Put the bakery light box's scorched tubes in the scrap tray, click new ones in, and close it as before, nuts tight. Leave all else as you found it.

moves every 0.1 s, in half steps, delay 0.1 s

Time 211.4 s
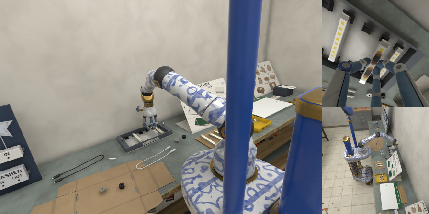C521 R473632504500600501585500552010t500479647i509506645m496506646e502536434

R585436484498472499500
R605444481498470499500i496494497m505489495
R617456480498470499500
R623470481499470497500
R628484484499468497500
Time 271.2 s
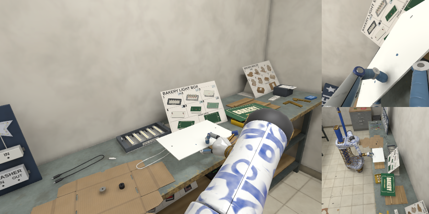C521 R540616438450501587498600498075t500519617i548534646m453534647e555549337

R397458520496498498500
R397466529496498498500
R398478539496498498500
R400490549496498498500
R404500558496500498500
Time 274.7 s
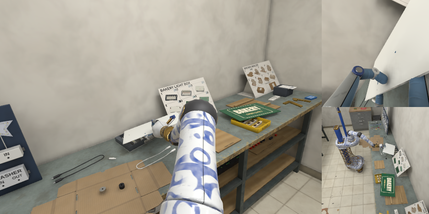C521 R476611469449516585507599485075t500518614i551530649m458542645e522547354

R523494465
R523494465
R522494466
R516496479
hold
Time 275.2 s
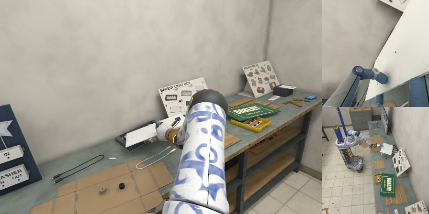C521 R483610459449516585507599485076t500518614i551530649m458542645e527540350

hold
R500500500
hold
hold
R521502482502498501500
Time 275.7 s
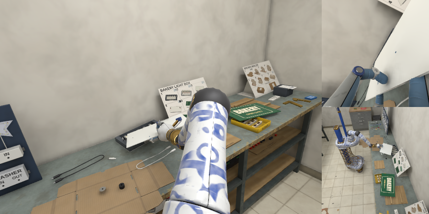C521 R483609458449516585507599485076t500519614i551531649m458543645e527540350

R540504462503496504500
R552508448503494506500
R551514441505492507500
R547520436505492507500
R543524435503492506500
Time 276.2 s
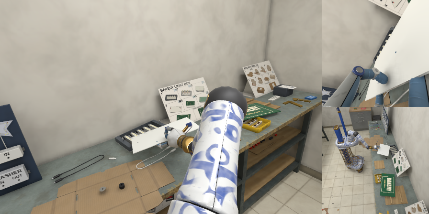C521 R494612446445512583503599487076t500519614i551531649m458543645e535539346

R541526431503494506500
R539528430503494506500
R537528429503492506500
R537528429503492506500
R537526429505494507500
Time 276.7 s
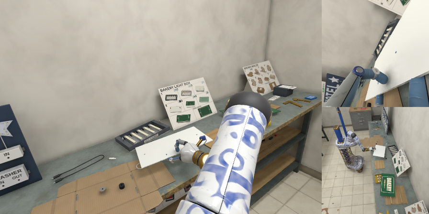C521 R505619427440508580498599489076t500519614i552531649m458543645e546541341

R535524428505494507500
R535524428503492506500
R537524429503492506500
R539524430503494506500
R538522432503494506500
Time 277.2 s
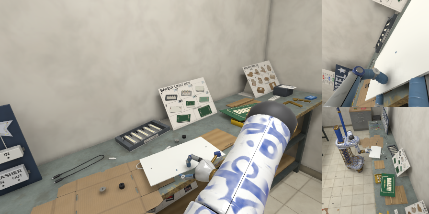C521 R515626408436502577493599491077t500519614i552531649m458543645e556546335

R533520436503494506500
R529516445503494506500
R517508468
R506502489
hold
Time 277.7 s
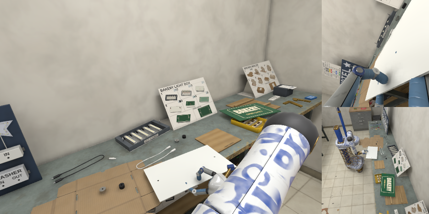C521 R522630395433498574489599493077t500519614i552531649m458543645e563551329

hold
hold
hold
R503508499501498503500
R504518497500498504500
R503522499502500505500
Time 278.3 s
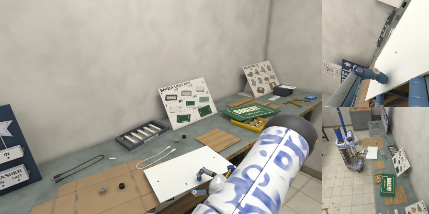C521 R522631395432497573488599492077t500519614i552531649m458543645e563552330

R503520499503500504500
R503516499504500502500
R501512498505500503500
R501510498505500503500
R501510498505500503500
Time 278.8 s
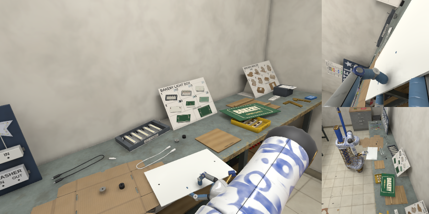C521 R523636394432493573485599495077t500519614i552531649m458543645e564560330

hold
hold
hold
hold
R500500500t500515476i496497498m498490501
Rt500506492i499499500m499497501
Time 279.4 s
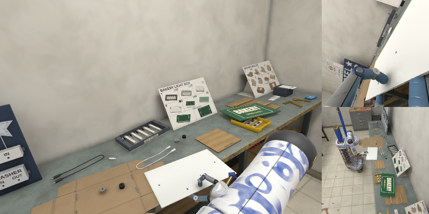C521 R523637394432492573484599496077t500519614i552531649m458543645e565562330

Rt500498501i501498501m500499501
Rt500497501i502497502m499498501
R501500498498500495500t500497500i502498501
R501498498499502488500t500497500i502499501m498500500
R502498496500502487500t500486513i508502500m492498501
